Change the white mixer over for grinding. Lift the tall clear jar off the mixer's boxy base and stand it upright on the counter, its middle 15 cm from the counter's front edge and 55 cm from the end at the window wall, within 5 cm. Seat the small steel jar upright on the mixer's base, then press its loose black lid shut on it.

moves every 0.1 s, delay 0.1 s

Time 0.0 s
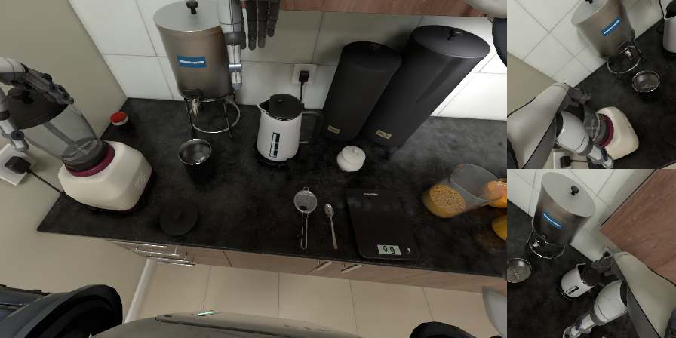C556 R495540336499600500508500600096t515488623i521606624m504606625r487607622l472604602e559508295 L409558321500600500492500400096t515512623i521394624m504394625r487393622l472396602e391558252 E505556

hold
E510498
E535492
E566485
E588480
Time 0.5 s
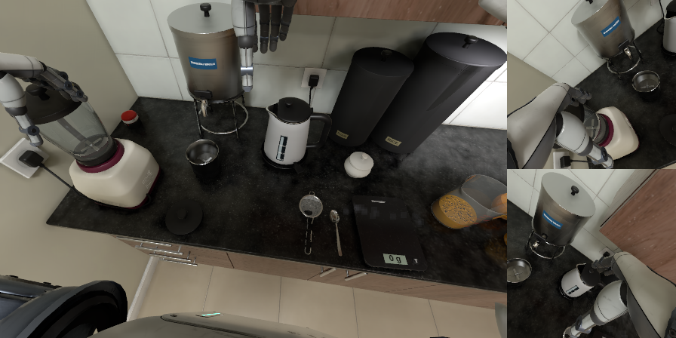C555 R503541336499600500516500599096t515488623i521606624m504606625r487607622l472604602e563509290 L416558327500600500484500401096t515512623i521394624m504394625r487393622l472396602e393558260 E510555

E589480
E569485
hold
hold
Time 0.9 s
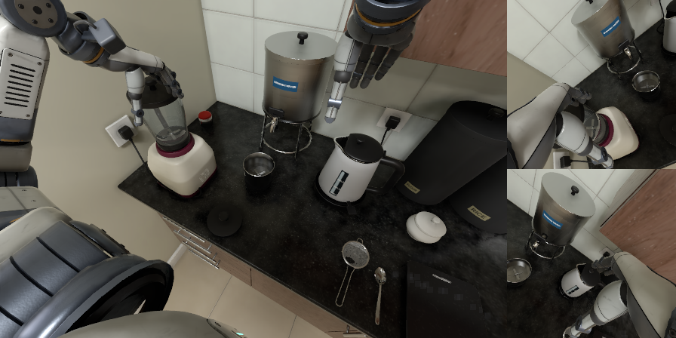C550 R537542328499600500549500587096t515488623i521606624m504606625r487607622l472604602e578510264 L452560350500600500451500413096t515512623i521394624m504394625r487393622l472396602e408559295 E530550

hold
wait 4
Lt500501500i500498500
Lt500507497i500492496m500495498r500498499
Lt498514492i500486492m500487492r500491495l500495497
